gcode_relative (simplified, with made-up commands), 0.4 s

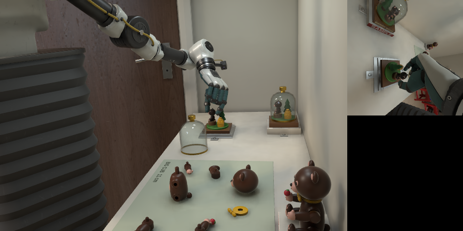R 507 -258 79, -35 5 -94, -12 -99 -1, 20, tips 15 22 124, 15 72 125, 7 43 74, -10 41 64, -22 39 59. Base. Camera -344 -1028 371, 64 73 -25, 73 -67 -9

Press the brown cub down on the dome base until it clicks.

G91 G1 X0.1 Y-0.2 Z5.9 A0.8 B0.0 C-0.5 S20.5
M100 (ring) 0.0 -0.8 1.0
